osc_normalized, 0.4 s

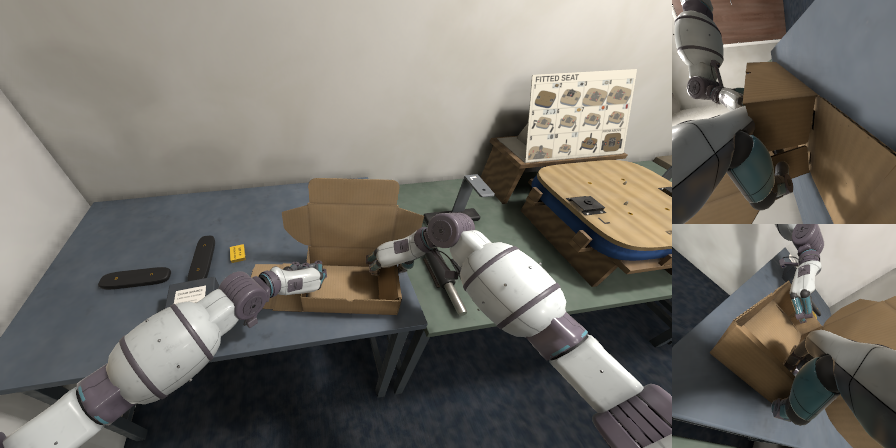R 690 -104 40, 31 0 -95, -5 100 -1, 39, tips 22 30 154, 30 92 154, 6 86 155. L 676 131 53, 89 0 -45, 0 100 0, 0, tips 24 -45 133, 28 -63 134, 9 -56 79. Base. Head 5 44. Camera 148 7 740, 72 6 -69, 9 -100 0

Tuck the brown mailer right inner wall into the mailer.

[0.006, -0.023, -0.039, -0.001, 0.056, 0.002, 0.46, 0.004, 0.055, -0.014, 0.000, -0.024, -0.001, 0.000, -0.015, -0.006, 0.000, 0.000, 0.000, 0.000, 0.000, 0.000, 1.00, 0.000, 0.000, 0.000, 0.000, 0.000, 0.000, 0.000, 0.000, 0.000, 0.000, 0.000, 0.000, 0.000, 0.000]
